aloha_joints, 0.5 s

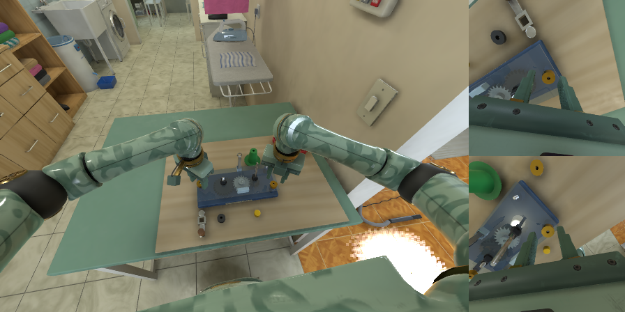R joints 49 43 -57 114 102 -124 133, 407 -204 114, 1 0 -100, -52 -86 -1, 36. L joints 69 19 -81 93 102 -111 -117, 441 49 104, -1 0 -100, 71 71 -1, 40. Torso joints 373. Base. Head -10 51. Camera 129 -14 604, 62 -11 -78, -18 -98 0
[1.201, 0.326, -1.415, 1.619, 1.776, -1.945, -2.038, 0.37, 0.856, 0.749, -1.001, 1.991, 1.787, -2.165, 2.322, 0.32, 0.373, 0.000, 0.000, 0.000, -0.179, 0.889]

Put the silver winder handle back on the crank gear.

[1.261, 0.367, -1.525, 1.737, 1.788, -1.869, -0.929, 0.37, 0.801, 0.694, -0.848, 1.831, 1.764, -2.225, 1.174, 0.32, 0.371, 0.000, 0.000, 0.000, -0.180, 0.889]
